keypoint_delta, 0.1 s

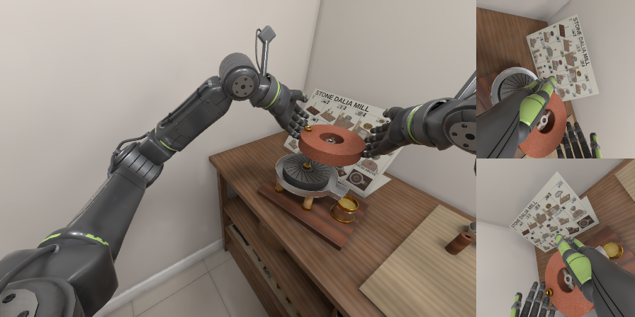R 240 172 393, -58 16 79, 68 63 38, 30, tips 56 104 74, 27 144 96, 4 154 102, -18 146 96, -40 124 84. L 200 172 417, 96 16 -22, -7 -63 -77, 30, tips 55 -104 74, 27 -144 97, 5 -153 102, -18 -145 97, -40 -123 85. Base. Head 28 36. Camera 529, 0 58 81, 100 0 0

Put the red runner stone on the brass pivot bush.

R479504545510488508502483505t500500501i500500500m500500499r499482516l504491509 L509504548492489483500485474t500500500i500500500m500500500r500513513l503511510 B500500500
